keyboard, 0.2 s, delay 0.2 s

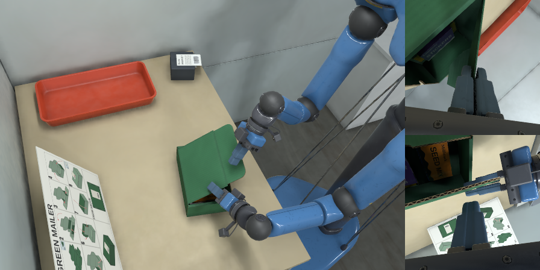R 186 974 629, -42 80 -43, 36 -29 -89, 0. L 127 1069 578, -54 37 75, -60 -80 -4, 7. Base. Camera 1996, 7 80 60, 100 -8 0

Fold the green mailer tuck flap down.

R> d10 f11 w2 L> x7
